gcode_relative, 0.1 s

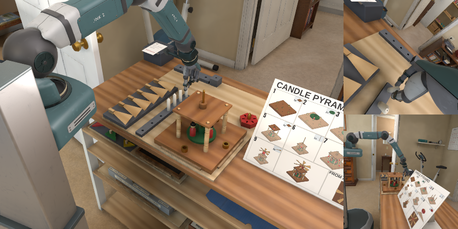R 666 -170 70, -27 8 -96, 92 -28 -28, 6, tips 13 25 126, 20 48 121, 6 44 74. Base. Camera -418 -545 843, 72 30 -63, 38 -92 -1

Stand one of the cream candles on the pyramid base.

G91 G1 X-0.3 Y-0.9 Z10.4 A0.0 B0.0 C0.0 S0.0
